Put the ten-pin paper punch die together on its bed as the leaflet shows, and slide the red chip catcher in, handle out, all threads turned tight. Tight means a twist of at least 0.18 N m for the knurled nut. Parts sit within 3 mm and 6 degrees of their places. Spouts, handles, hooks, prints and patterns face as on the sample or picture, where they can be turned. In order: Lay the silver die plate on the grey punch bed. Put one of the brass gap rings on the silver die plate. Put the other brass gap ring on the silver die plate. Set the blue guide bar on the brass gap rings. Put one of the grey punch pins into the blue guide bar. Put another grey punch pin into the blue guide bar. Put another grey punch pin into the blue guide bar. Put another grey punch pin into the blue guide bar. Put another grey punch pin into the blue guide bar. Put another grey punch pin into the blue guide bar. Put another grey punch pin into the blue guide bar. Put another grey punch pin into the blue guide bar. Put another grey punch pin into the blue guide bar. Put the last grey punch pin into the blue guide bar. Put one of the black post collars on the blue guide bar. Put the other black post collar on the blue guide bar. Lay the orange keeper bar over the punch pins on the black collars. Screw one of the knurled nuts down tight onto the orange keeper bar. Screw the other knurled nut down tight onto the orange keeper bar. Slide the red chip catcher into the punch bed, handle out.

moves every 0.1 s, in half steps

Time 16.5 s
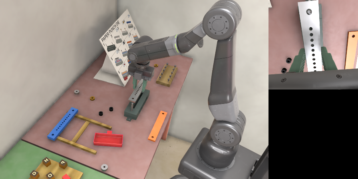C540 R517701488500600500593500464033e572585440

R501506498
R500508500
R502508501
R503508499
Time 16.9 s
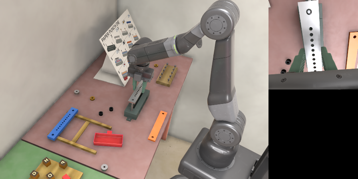C540 R517704488500600500593500464033e570586441

R503508499
R501508498
R501508498
R501508498
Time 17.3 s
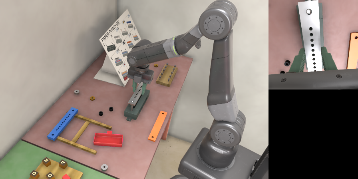C540 R517706488500600500593500464033e569587442

R502508501
R502508501
R503508499
R503508499
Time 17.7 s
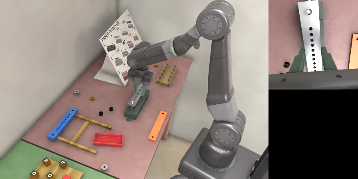C540 R517709488500600500593500464033e568587442

R503508499
R503510499
R503510499
R503508499
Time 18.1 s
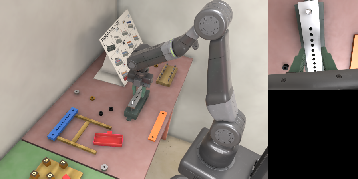C540 R517711488500600500593500464033e566588443

R503508499
R501508498
R501508498
R503508499
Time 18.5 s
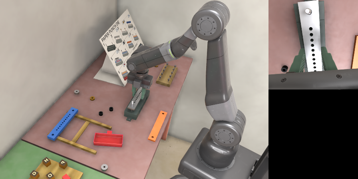C540 R517714488500600500593499464033e564589444

R503508499
R503508499
R503510499
R503510499
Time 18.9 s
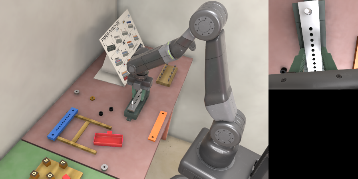C540 R517716488500600500593500464033e563589445

R503508499
R503508499
R503508499
R503506499
